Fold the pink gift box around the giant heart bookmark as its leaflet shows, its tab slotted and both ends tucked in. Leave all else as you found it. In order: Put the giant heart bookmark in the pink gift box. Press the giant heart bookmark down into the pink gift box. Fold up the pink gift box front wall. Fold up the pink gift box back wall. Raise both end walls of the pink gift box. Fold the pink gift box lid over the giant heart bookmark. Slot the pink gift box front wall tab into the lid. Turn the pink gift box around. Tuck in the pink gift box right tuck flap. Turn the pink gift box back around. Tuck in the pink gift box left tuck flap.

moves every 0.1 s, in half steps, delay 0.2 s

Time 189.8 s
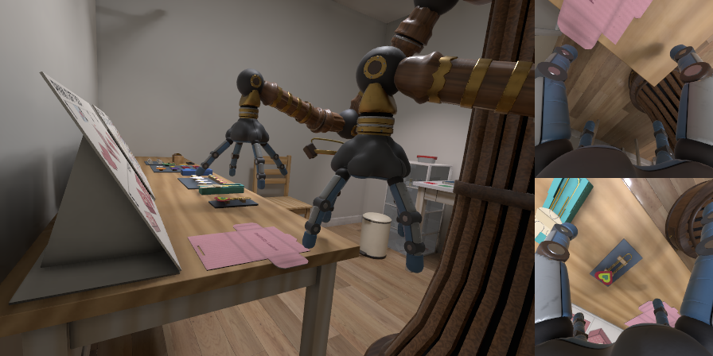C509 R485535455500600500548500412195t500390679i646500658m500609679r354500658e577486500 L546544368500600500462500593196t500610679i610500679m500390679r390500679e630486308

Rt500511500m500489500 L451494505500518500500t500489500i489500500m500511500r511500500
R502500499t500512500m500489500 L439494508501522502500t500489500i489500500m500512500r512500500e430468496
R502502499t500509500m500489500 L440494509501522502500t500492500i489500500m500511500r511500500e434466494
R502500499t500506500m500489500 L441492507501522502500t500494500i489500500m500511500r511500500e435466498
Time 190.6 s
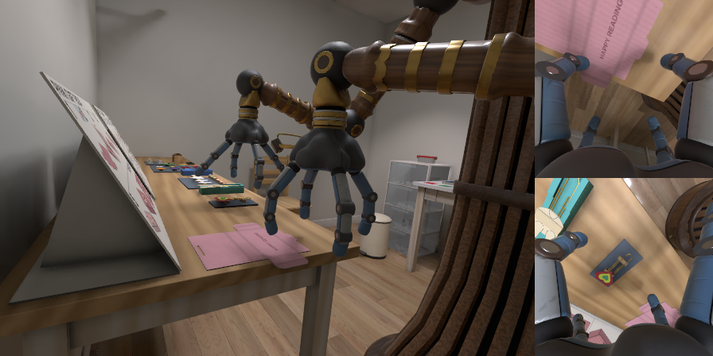C509 R485536455500600500548500412157t500409679i646500658m500585679r354500658e577486500 L524543371501600499489501599157t500591679i585500679m500415679r415500679e607474308

R502500499500502500500t500508500m500489500 L441494507501522504500t500491500i496500500m500504500r504500500e445464514
Rt500508500m500489500 L443492506501522504500t500496500i487500500m500513500r513500500
Rt500508500m500488500 L445492507501522502500t500502500i499500500m500501500r501500500
R502498499t500508500m500488500 L443492508501522502500t500499500i501500500m500498500r498500500
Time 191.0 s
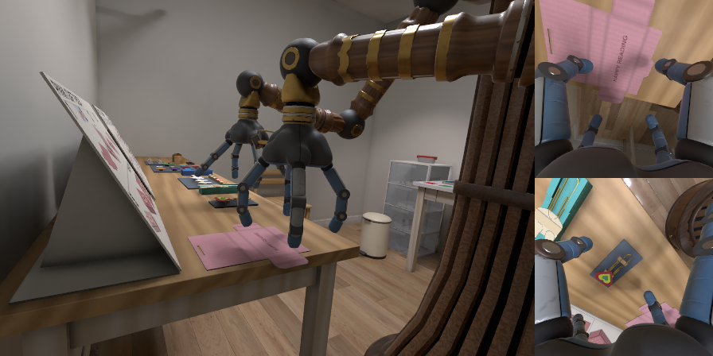C509 R485536455500600500547500412133t500419679i646500658m500572679r354500658e577486499 L511542373501600500506500600140t500581679i578500679m500422679r422500679e595466311

R502500499t500508500m500488500 L441492507501522502500i504500500
Rt500508500m500488500 L441494507501522502500
Rt500511500m500487500 L447494507501520502500e455462529
Rt500512500m500487498 L470494505501512504500
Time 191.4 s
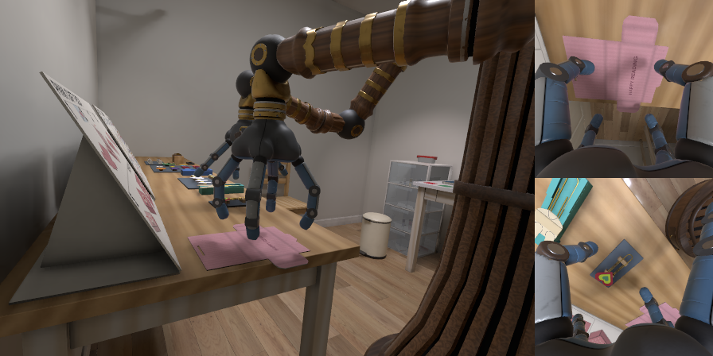C509 R485537455500600500547500412108t500430679i646500658m500557679r354500658e577486499 L497541375501600500523500597141t500581679i579500679m500420679r420500679e584458318

Rt500512500m500487492 L491494499
R504498499t500513499m500488488 L503498497501500502500
Rt500513499m500489487
Rt500513494m500489491
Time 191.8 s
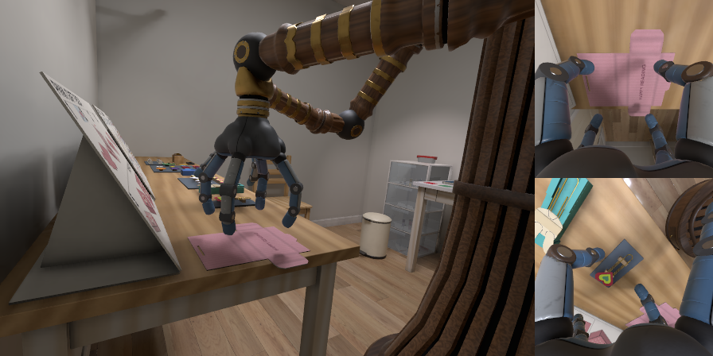C509 R485537455500600500547500412074t500446679i646500658m500540671r354500658e577486499 L493540376500600500529500596141t500581679i580500679m500420679r420500679e581455320

Rt500512490m500496496
Rt500510488m500497499
Rt500511490m500497500
Rt500507498i499500501m500495498r501500501 L506496498
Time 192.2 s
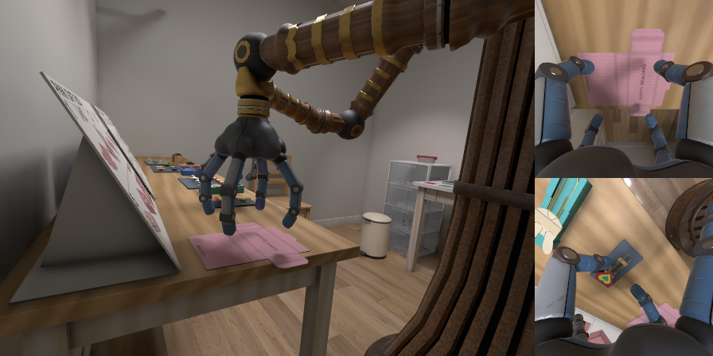C509 R485537455500600500547500412049t500463669i646500658m500531663r354500658e577486499 L493540376500600500528500596141t500581679i580500679m500420679r420500679e581455320

Rt500506500i496500504m500486492r504500504 L508496497
Rt500496501i500500499m500500501r500500499
Rt500499497i501500499m500504502r499500499
Rt500500497
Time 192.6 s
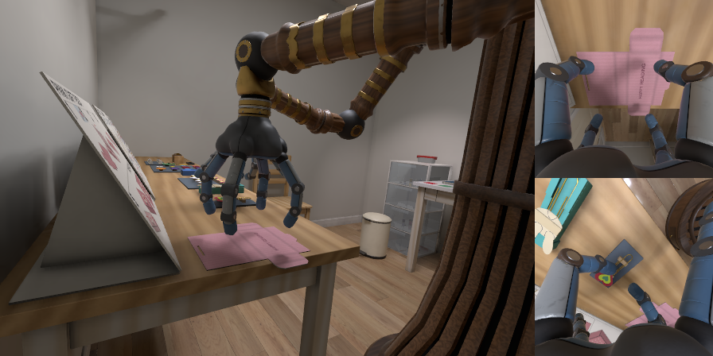C509 R485537455500600500547500412033t500469666i643500660m500522659r357500660e577486499 L494540375500600500528500596141t500581679i580500679m500420679r420500679e581456319

Rt500503498m500503501
R494510496m500499500 L502506499
R481534488t500502500i503500497m500500501r497500497 L502520499
R475548484 L503530501
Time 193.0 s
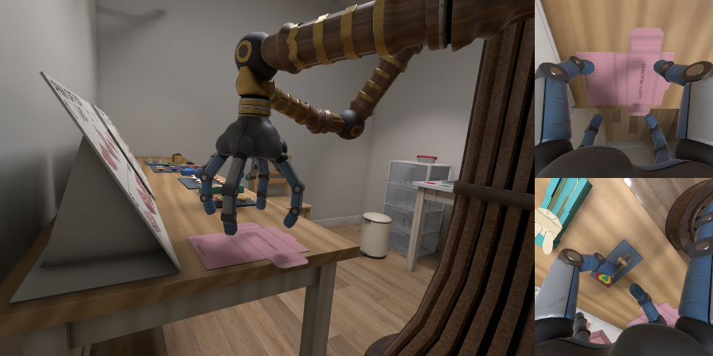C509 R484538455500600500547500412038t500470663i644500660m500528662r356500660e577486499 L493541375500600500528500596141t500581679i580500679m500420679r420500679e581456319

R480548486m500501500 L500532500
R491542493 L500530500
R499536496 L503528501
R502528499 L504526500
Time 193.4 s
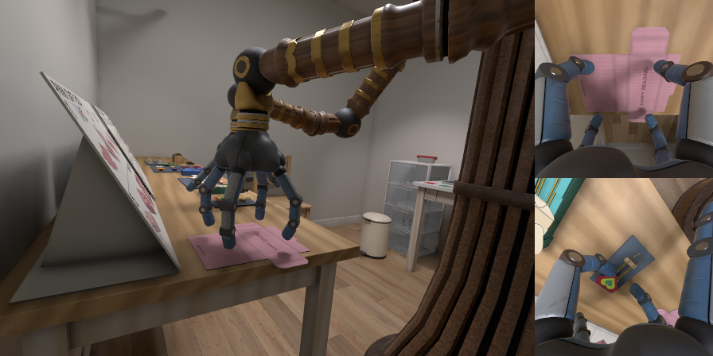C509 R479548452501600500547500412038t500471663i643500660m500528663r357500660e573485497 L493548376500600500528500596141t500581679i580500679m500420679r420500679e581457323

R504518499499498503500 L504520499
R504510499i504500496 L502512499
L502506499
Rt500505500i503500498m500495500r497500497
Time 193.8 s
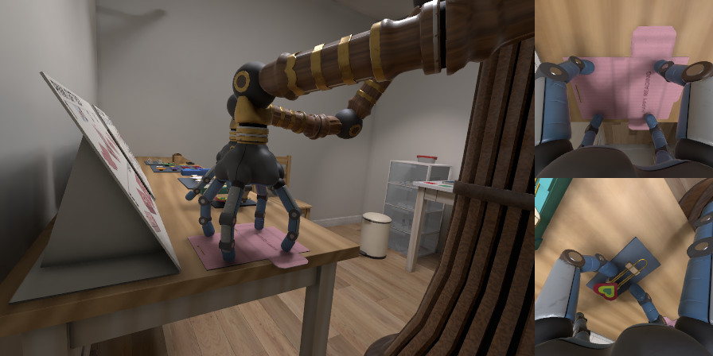C509 R479553452500600500548500412038t500471663i643500660m500529663r357500660e574486496 L493552376500600500528500596141t500580679i579500679m500420679r420500679e582459325

Li501500500
Rt500505500m500495500 Lr501500500
Rt500505500m500495500r497500497 Li502500500
Rt500505500m500495500
